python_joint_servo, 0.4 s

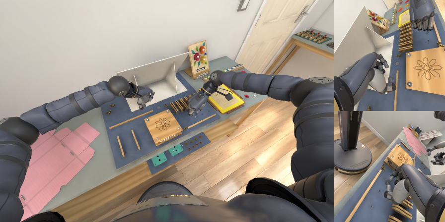R joints 80 46 -106 79 128 -66 -97, 501 -221 66, 1 -1 -100, -41 91 -1, 4, tips 18 32 107, 18 59 108, 7 44 68, -10 41 61, -21 40 55. L joints 66 34 -76 103 53 -62 30, 544 36 141, 0 0 -100, -77 64 0, 18, tips 17 -24 106, 17 -70 107, 6 -44 74, -9 -40 66, -22 -39 59. Torso joints 730. Base. Head -8 53. Camera 123 -11 632, 59 -8 -80, -13 -99 0
right.servo_j([1.405, 0.807, -1.842, 1.374, 2.226, -1.147, -1.696])
right.gripper.move(0.004)
right.move_thumb(0.018, 0.032, 0.107)
right.move_index(0.018, 0.059, 0.108)
right.move_middle(0.007, 0.044, 0.068)
right.move_ring(-0.010, 0.041, 0.061)
right.move_little(-0.021, 0.040, 0.055)
left.servo_j([1.153, 0.586, -1.330, 1.803, 0.926, -1.076, 0.529])
left.gripper.move(0.018)
left.move_thumb(0.017, -0.024, 0.106)
left.move_index(0.017, -0.070, 0.107)
left.move_middle(0.006, -0.044, 0.074)
left.move_ring(-0.009, -0.040, 0.066)
left.move_little(-0.022, -0.039, 0.059)
torso.move(0.730)
base.move(0.000, 0.000, 0.000)
head.move(-0.134, 0.931)

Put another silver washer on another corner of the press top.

right.servo_j([1.481, 0.805, -1.904, 1.738, 2.110, -0.909, -1.313])
right.gripper.move(0.001)
right.move_thumb(0.018, 0.035, 0.105)
right.move_index(0.019, 0.054, 0.106)
right.move_middle(0.007, 0.044, 0.067)
right.move_ring(-0.010, 0.042, 0.059)
right.move_little(-0.021, 0.040, 0.054)
left.servo_j([1.155, 0.588, -1.330, 1.807, 0.924, -1.077, 0.530])
left.move_thumb(0.017, -0.025, 0.107)
left.move_little(-0.021, -0.040, 0.059)
torso.move(0.728)
head.move(-0.131, 0.931)
